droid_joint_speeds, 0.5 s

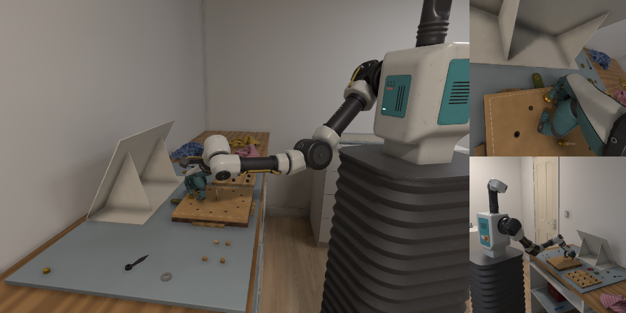R joints 40 -12 54 -45 -79 71, 617 -206 48, 3 -1 -100, 49 -87 3, 18, tips 17 24 107, 17 69 108, 6 44 74, -10 40 66, -21 39 59. Torso joints 391. Base. Camera 635 620 434, -18 -94 -28, -98 19 0

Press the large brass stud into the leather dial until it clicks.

[-0.06, 0.02, 0.32, 0.04, -0.18, -0.20, 0.79, 0.000, 0.000, 0.000, 0.000, 0.003, -0.001, 0.000, 0.000, 0.000, 0.000, 0.000, 0.000, 0.000, 0.000, 0.000, 0.001, 0.000, 0.000, 0.000]
